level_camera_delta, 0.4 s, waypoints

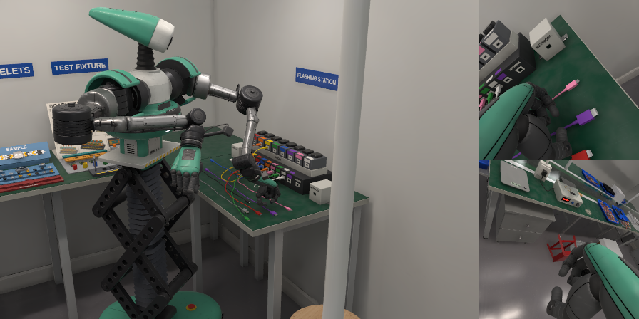R -128 512 1183, 0 100 0, -11 0 -99, 8, tips 18 30 107, 18 64 108, 6 44 74, -10 40 66, -21 39 60. L 108 740 1627, 0 100 1, -82 1 -58, 9, tips 18 -30 107, 18 -64 108, 6 -44 74, -10 -40 66, -22 -39 59. Base. Camera 763, 0 32 95, 100 0 0

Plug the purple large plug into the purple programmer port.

R500500500500500500499t500500500i500500500m500500500l500500500 L509519493500516500495t500496498i501505498m500500500r500500499l500500499 B500500500
